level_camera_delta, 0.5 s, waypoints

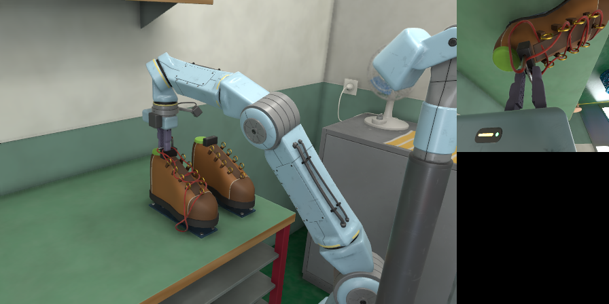R -150 359 971, 0 100 0, 72 0 -69, 13. Base. Camera 563, 2 36 93, 100 -5 0

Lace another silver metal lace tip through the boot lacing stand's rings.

R486501490500500500500 B500500500
